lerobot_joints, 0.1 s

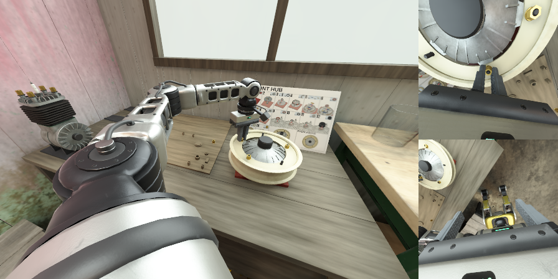R joints 163 -9 -133 54 -7 108 -135, 341 25 488, 0 0 -100, 0 -100 0, 110. L joints 87 68 -85 82 89 -92 -82, 463 441 113, 0 0 -100, -99 11 0, 13. Torso joints 361. Base. Head 60 35. Camera 85 76 452, 42 71 -57, 86 -51 0
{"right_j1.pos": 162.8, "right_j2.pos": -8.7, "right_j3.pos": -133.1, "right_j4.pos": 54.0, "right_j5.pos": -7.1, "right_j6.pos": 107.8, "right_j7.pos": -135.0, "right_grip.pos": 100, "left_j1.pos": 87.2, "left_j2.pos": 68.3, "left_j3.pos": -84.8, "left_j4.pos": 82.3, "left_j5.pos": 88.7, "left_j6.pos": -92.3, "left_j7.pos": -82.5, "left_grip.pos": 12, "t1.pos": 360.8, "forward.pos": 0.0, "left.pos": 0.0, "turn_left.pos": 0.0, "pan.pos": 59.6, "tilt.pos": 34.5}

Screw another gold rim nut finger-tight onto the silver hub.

{"right_j1.pos": 162.8, "right_j2.pos": -8.6, "right_j3.pos": -133.1, "right_j4.pos": 54.2, "right_j5.pos": -7.1, "right_j6.pos": 107.6, "right_j7.pos": -135.0, "right_grip.pos": 100, "left_j1.pos": 86.7, "left_j2.pos": 68.2, "left_j3.pos": -84.5, "left_j4.pos": 82.1, "left_j5.pos": 88.6, "left_j6.pos": -92.2, "left_j7.pos": -108.5, "left_grip.pos": 0, "t1.pos": 361.6, "forward.pos": 0.0, "left.pos": 0.0, "turn_left.pos": 0.0, "pan.pos": 59.5, "tilt.pos": 34.5}
